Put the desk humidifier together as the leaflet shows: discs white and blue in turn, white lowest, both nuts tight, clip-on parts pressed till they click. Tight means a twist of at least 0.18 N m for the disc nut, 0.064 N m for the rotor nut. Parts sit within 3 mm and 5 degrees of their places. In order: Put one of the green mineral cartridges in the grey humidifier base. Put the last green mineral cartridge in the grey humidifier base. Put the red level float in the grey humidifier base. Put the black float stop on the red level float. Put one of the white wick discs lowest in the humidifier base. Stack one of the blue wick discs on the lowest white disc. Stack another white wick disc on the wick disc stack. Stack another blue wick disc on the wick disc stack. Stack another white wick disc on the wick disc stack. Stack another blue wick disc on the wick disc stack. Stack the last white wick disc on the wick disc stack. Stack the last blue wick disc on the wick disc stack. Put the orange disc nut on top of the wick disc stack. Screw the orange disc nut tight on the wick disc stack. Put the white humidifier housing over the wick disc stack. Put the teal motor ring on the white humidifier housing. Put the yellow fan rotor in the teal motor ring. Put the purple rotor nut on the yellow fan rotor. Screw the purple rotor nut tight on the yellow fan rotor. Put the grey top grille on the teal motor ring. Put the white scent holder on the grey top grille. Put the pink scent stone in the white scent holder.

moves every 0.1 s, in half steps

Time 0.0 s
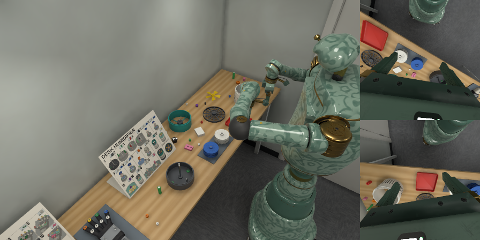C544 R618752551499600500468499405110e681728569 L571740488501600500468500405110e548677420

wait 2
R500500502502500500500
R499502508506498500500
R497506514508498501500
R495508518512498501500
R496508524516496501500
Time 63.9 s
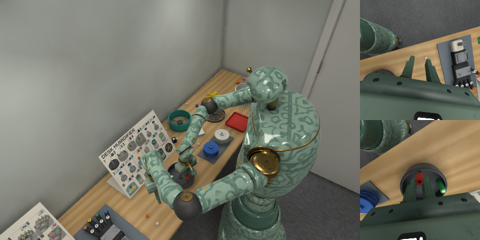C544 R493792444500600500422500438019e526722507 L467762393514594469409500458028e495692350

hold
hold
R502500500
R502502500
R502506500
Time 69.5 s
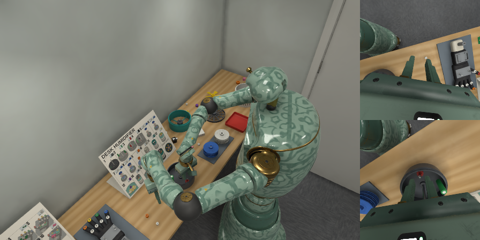C544 R493791444499600500422500437026e525721507 L467763393515594469409500458028e495692350

R526446548
R532456580500502498500e509478592
R532472604498510498500
R531490612496518496508
R531500620496526494500
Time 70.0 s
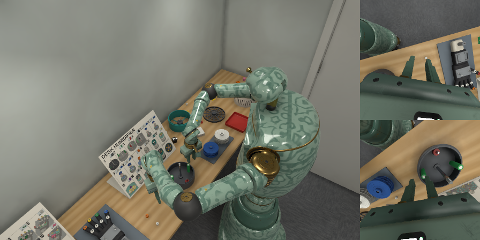C544 R501781465500600498418499443031e529715532 L467763393515594469409500458028e495693350

R529506622496530494500
R528510626496536496500e574512607
R528512628494540496500
R528514626494542494500
R526514624494544496500
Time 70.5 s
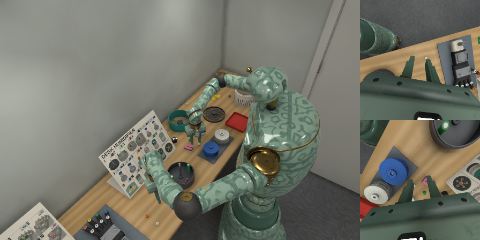C544 R508783498502600492404499473034e550717560 L467762393515594469409500458028e495692350

R524514625492548499500
R524514625490550499500
R522514625492550499500
R522514625492550501500
R520512625492552503500
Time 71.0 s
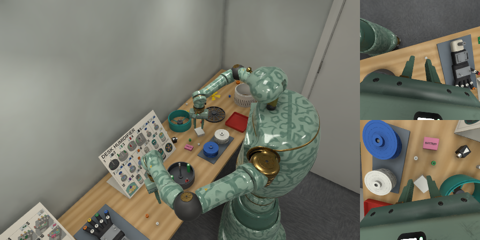C544 R513787532497599484402500519034e577717575 L467763393515594469409500458028e495692350

R519512623492550503500
R520512625492550505500
R520512627492550505500
R520512627492548505500
R520512625494546506500
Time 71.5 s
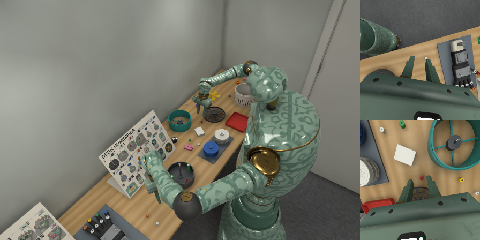C544 R518790562486597480419500558034e595714579 L467762393514594469409500458028e495692350

R520510625494544506500
R522512625496542506500
R522514625498540506500
R525516622498536506500
R528520608498528504500
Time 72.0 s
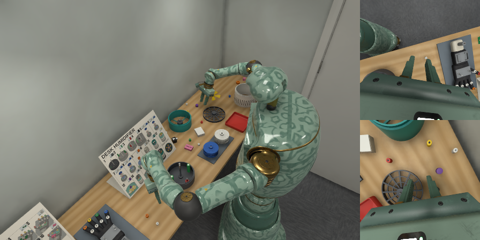C544 R523794599473595484450500587034e599714579 L467763393514594469409500458028e495692350

R529524590498522504500
R526528554500514502500
R520528527502508502500
R511520507
R502510500
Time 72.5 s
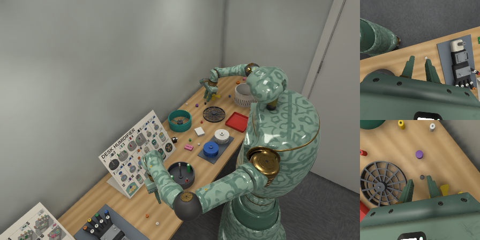C544 R529801613468594487462500592034e597719578 L467763393514594469409500458028e495692350

R500506498500500500500
hold
hold
hold
hold
R492514501
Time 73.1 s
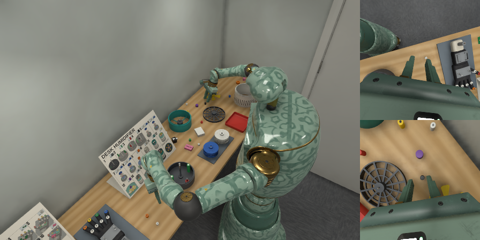C544 R529802613468594487462500592034e596719578 L467762393514594469409500458028e495692350

R484530503
R486542503
R496542502
R502530500
R502512500
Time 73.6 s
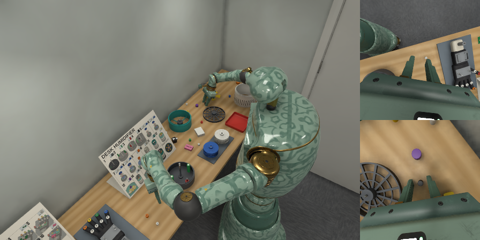C544 R527811614468594487462500592034e589726575 L467763393514594469409500458028e495692350

R500502500
hold
R500500500500500500466
hold
hold
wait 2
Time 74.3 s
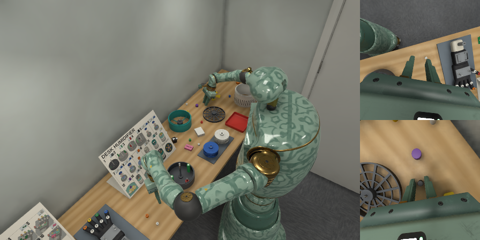C544 R527811614468594487462500592013e589726575 L467763393514594469409500458028e495692350

hold
hold
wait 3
R500486500
R500470496
R496460474
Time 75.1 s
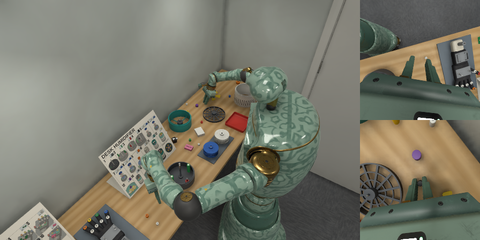C544 R526808614468594487462500592013e591724576 L467763393515594469409500458028e495692350

R490456447
R483458415
R480460393
R479466381
R478470375
